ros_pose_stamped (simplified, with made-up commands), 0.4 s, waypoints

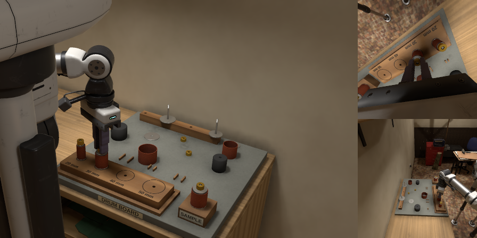R 533 57 916, 0 0 -100, 37 93 0, 16. Base. Camera -163 -486 1455, 80 38 -46, 46 -89 7
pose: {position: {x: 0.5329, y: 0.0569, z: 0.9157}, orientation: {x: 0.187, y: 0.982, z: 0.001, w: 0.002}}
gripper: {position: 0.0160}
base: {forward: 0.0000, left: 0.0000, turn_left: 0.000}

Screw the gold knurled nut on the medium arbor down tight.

pose: {position: {x: 0.5330, y: 0.0570, z: 0.9157}, orientation: {x: 0.354, y: 0.935, z: 0.001, w: 0.002}}
gripper: {position: 0.0260}
base: {forward: -0.0002, left: -0.0001, turn_left: 0.000}
